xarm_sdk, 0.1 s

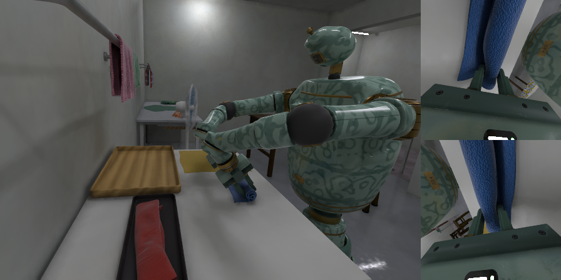R 394 -91 30, -61 1 -80, 80 1 -61, 29. L 395 67 30, -61 -2 -79, -79 -1 61, 28. Base. Camera 693 702 386, -23 -94 -26, -97 22 6
right.set_servo_cartesian([393.9, -90.8, 29.8, -142.7, -0.8, 89.9])
right.set_gripper_position(221)
left.set_servo_cartesian([395.2, 67.3, 30.3, 142.6, -0.3, -88.9])
left.set_gripper_position(220)
base.move(0.0, 0.0, 0.0)

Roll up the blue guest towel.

right.set_servo_cartesian([391.9, -90.7, 29.1, -142.2, -0.9, 89.9])
left.set_servo_cartesian([393.7, 67.7, 30.7, 142.0, -0.4, -88.9])
left.set_gripper_position(219)
base.move(0.0, -0.1, 0.0)
